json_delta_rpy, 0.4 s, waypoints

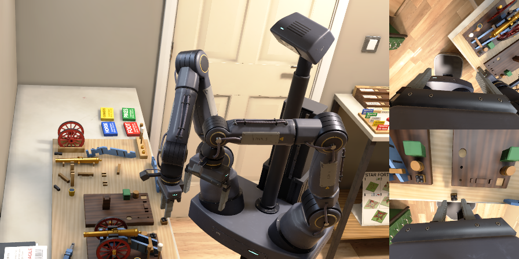R 300 -227 68, 0 0 -100, -60 -80 0, 34. L 372 -65 251, 0 0 -100, 0 -100 0, 110. Base. Camera 1512 482 1208, -76 -41 -50, -54 83 14

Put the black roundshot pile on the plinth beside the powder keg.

{"right": {"position": {"x": 0.6, "y": -0.3, "z": -40.3}, "rotation": {"roll": 0.3, "pitch": 0.1, "yaw": -0.5}}, "left": {"position": {"x": -0.3, "y": 0.0, "z": 0.1}, "rotation": {"roll": -0.1, "pitch": -0.1, "yaw": 0.0}}, "base": {"forward": 0.0, "left": -0.1, "turn_left": 0.0}}
